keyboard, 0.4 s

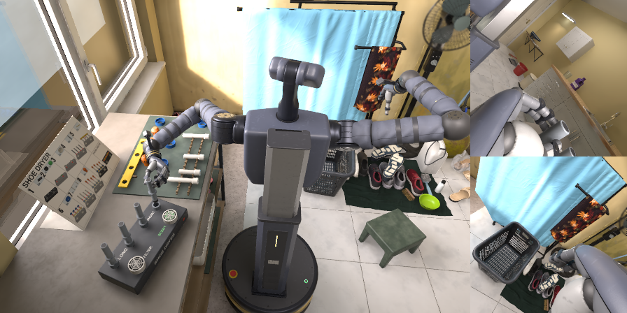R 669 851 1206, 0 100 0, 11 0 99, 96, tips 15 -12 123, 21 106 124, 4 106 125, -13 107 122, -28 104 102. L -334 908 796, -30 1 -96, -95 1 30, 16, tips 16 -32 124, 24 -63 125, 7 -63 125, -10 -43 56, -22 -42 51. Base. Camera 1113, -1 70 72, 100 1 0

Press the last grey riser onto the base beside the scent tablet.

L> f4 s2 k1 j1 x15
